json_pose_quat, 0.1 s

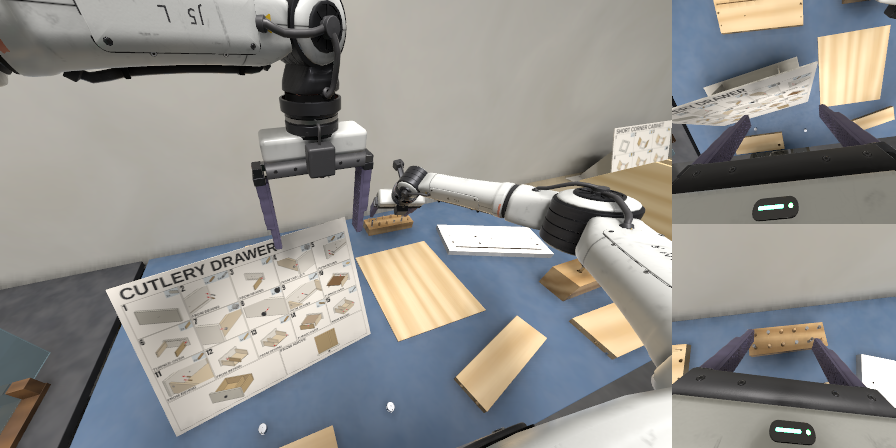R 706 -400 87, 56 -17 -81, -29 -96 0, 109. L 432 -85 315, 0 0 -100, 0 -100 0, 128. Base. Camera 151 -26 566, 73 -23 -64, -30 -95 0
{"right": {"position": [0.706, -0.400, 0.087], "rotation": [0.048, 0.940, -0.138, 0.307], "gripper": 0.109}, "left": {"position": [0.432, -0.085, 0.315], "rotation": [0.000, 1.000, 0.001, 0.000], "gripper": 0.128}, "base": [0.000, 0.000, 0.000]}

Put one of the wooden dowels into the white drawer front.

{"right": {"position": [0.706, -0.400, 0.088], "gripper": 0.080}}
